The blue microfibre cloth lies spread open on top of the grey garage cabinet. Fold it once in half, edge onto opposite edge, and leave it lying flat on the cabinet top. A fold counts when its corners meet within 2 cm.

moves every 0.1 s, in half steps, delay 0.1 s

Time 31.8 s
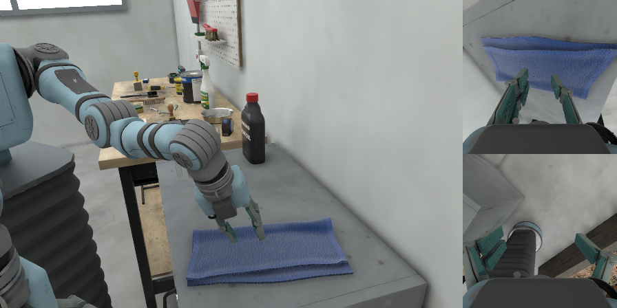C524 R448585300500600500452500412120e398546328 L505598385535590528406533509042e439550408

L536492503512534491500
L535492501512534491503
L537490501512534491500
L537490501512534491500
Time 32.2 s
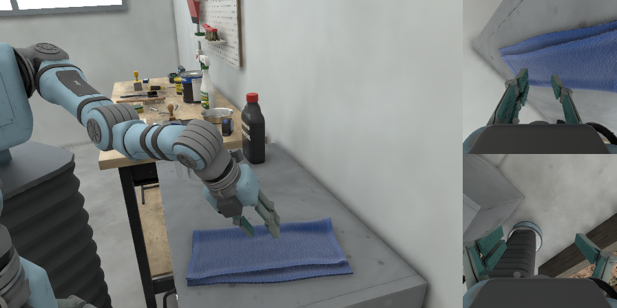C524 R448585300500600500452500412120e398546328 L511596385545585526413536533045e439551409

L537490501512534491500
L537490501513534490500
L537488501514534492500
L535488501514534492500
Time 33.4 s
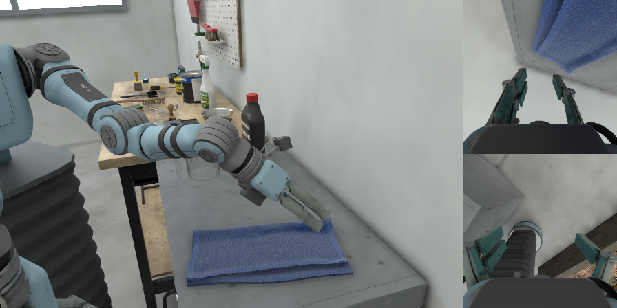C524 R448585300500600500452500412120e398546328 L534589385573568504471525592049e442556416

L530490499515534490500
L528490500515532488500
L526490501515530488500
L522490500511524489500
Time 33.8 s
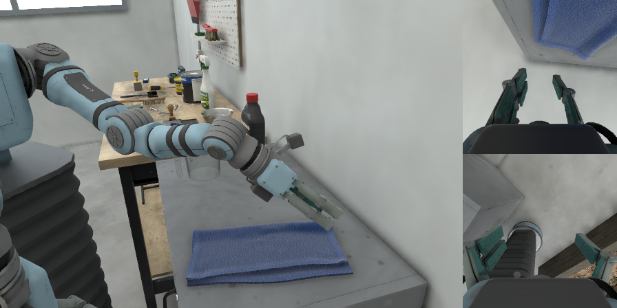C524 R448585300500600500452500412120e398546328 L540588385578563495493516598049e444557420

L513492501507516491500
L507496502504508494500
hold
hold
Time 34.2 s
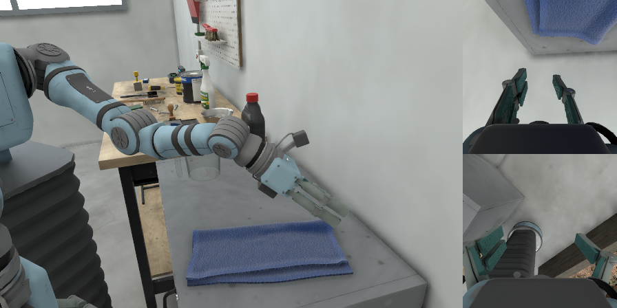C524 R448585300500600500452500412120e398546328 L543586385580559490504511599049e445558421

hold
R500504500 L500504500
R498516501e500518500 L500516500e500516500
R498534501e500536500 L500532500e500534500
R500548500e500548500 L498548501e500548500
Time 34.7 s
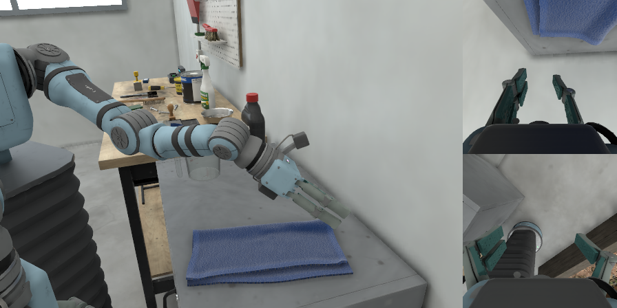C524 R448589300500600500452500412120e398550328 L542591385580559490503511599048e445562421

R502552499e500548500 L500552500e500546500
R500550500e500546500 L500550500e500544500
R500540500e500542500 L500540500e500540500
R498536501e500540500 L500536500e500538500
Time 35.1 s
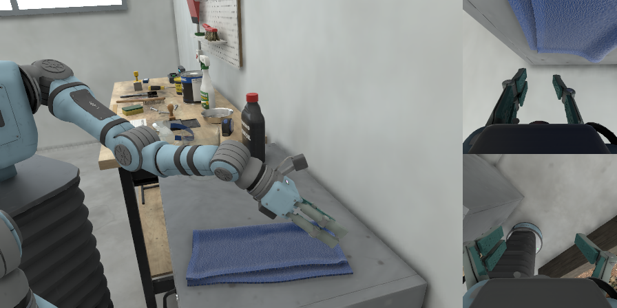C524 R448599300500600500452500412120e398560328 L543601385580559490503511599049e444571421

R498536501e500540500 L500536500e500538500
R500526500e502532499 L500526500e502538499
hold
hold
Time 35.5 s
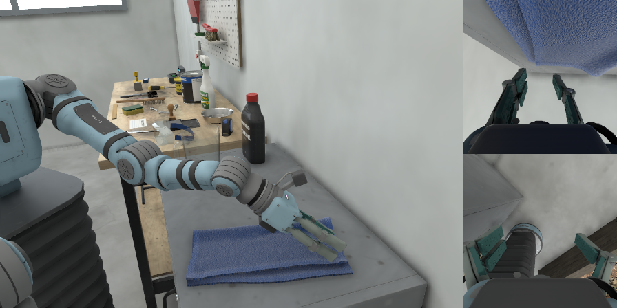C524 R448605300500600500452500412120e398566328 L543607385580559490504511599048e445579421

hold
hold
hold
L501520497
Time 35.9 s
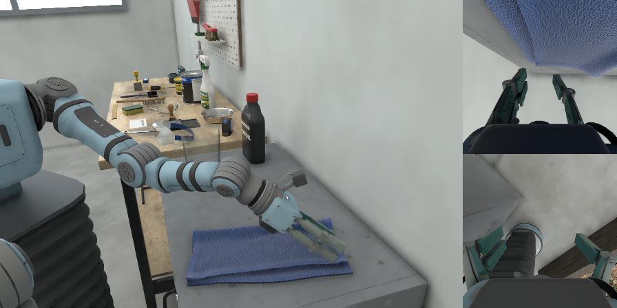C524 R448605300500600500452500412120e398566328 L543606385580559490503511599048e445578421

L502536495
L502534495499502498500
L501524497
L500518500499500498500
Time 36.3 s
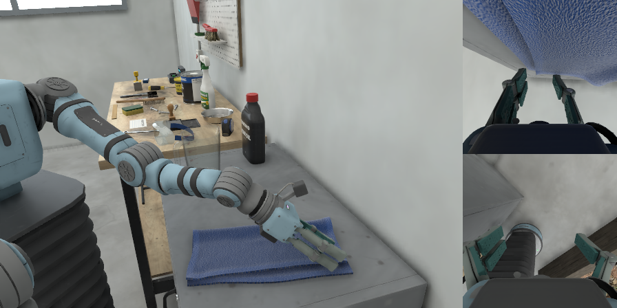C524 R448605300500600500452500412120e398566328 L543613384581558490504511599048e445578421

L500512500
L500508500
hold
hold
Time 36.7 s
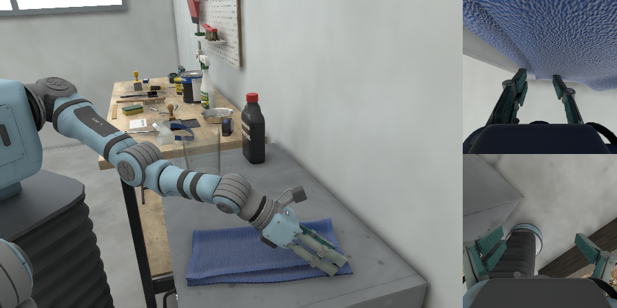C524 R448604300500600500452500412120e398566328 L543614384581557490504512599048e445577421

L503506497501504502493
L504508494498506501490
L502508495496508501500
L501508497496508501490
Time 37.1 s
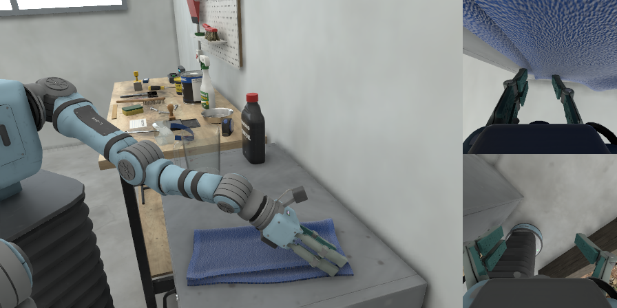C524 R448604300500600500452500412120e398566328 L543614383581557487507513599039e445577421

L503508497496508501500
L503508497497508503496
L501508497497508503500
L501508497496508501500
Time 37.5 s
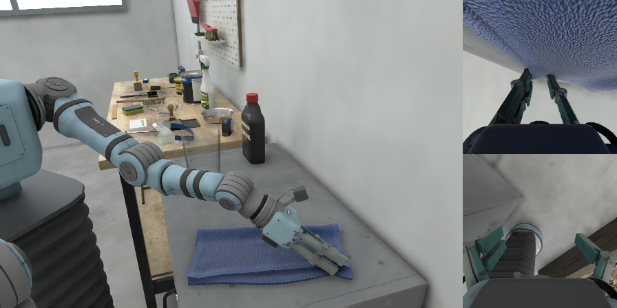C524 R448604300500600500452500412120e398566328 L544614382580557480513516598028e446579423

L501508497496506501500
hold
hold
L502496499
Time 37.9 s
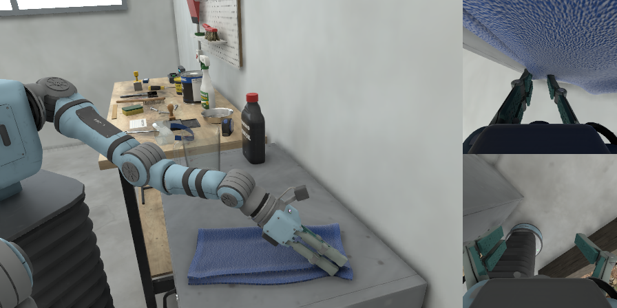C524 R448604300500600500452500412120e398566328 L544614382579557476516518597028e446580424

L500484500
L502468499
L500460500
L498470501
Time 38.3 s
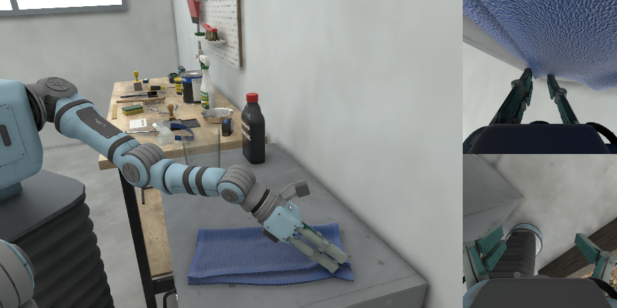C524 R448605300500600500452500412120e398566328 L544610382578557477516518597028e446579424

hold
hold
hold
L486472508501498504511
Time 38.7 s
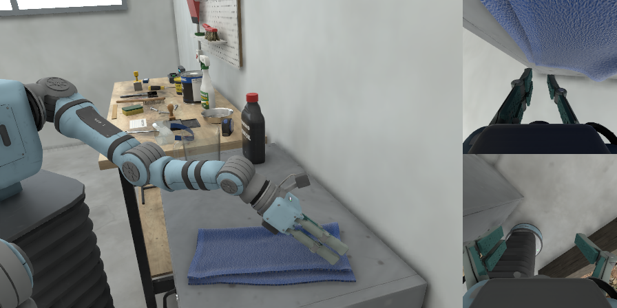C524 R448605300500600500452500412120e398566328 L544607382578557477516518597028e446579424

L465442516500498506523
L449430522501498508500
L440430528502498510519
R498500501 L434438530502498510500
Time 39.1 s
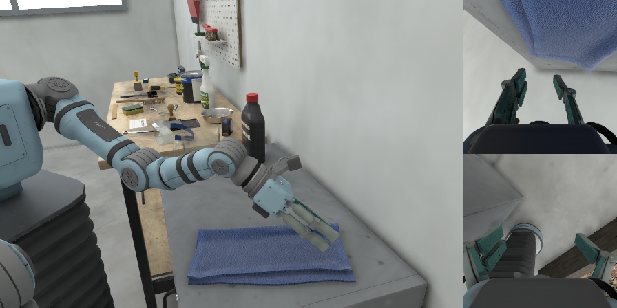C524 R448605300500600500452500412120e398566328 L536596386576561478514518597053e443585425

L433448531502498510512
L434458530502496510500
L444468526502496510500
L465484516
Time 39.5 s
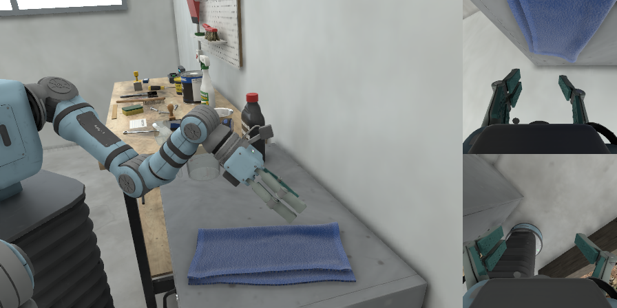C524 R448605300500600500452500412120e398566328 L522585392573565479511519598070e441588426

L490496506
hold
hold
hold
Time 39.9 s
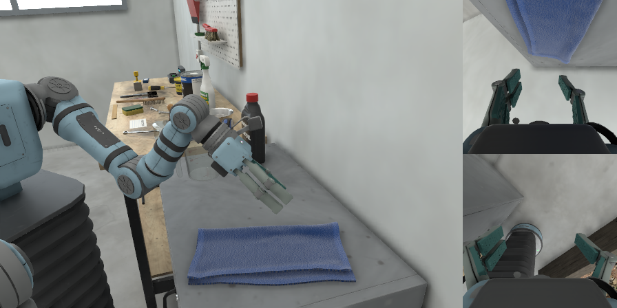C524 R448605300500600500452500412120e398566328 L519584394571567480510518598070e441588426

R500492500e500492500 L497492499e500492500
R500478500e500478500 L498478501e500478500
R500462500e500464500 L500462500e500464500
R498450501e500456500 L500450500e502454499
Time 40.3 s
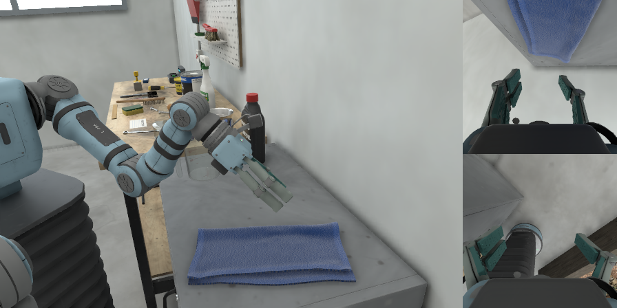C524 R448602300500600500452500412120e398562328 L519580394571567480510518598070e441584426

R498448501e500452500 L498448501e504452499
R498452501e500454500 L498452501e502454499
R500458500e500456500 L500456500e500456500
R500460500e500458500 L500460500e500458500
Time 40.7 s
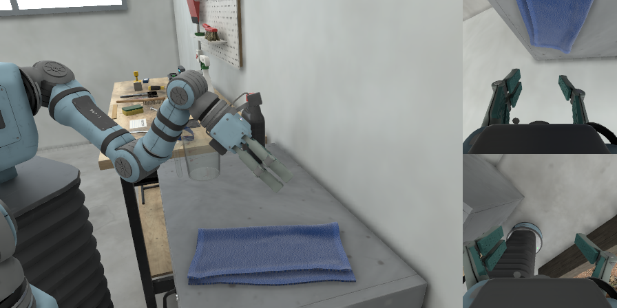C524 R448590300500600500452500412120e398552328 L519568394571567480510518598070e442573425

R500458500e500458500 L500460500e500460500
R500460500e500460500 L500460500e500460500
R498462501e500462500 L500460500e498460501
R498464501e498462501 L500462500e497460503
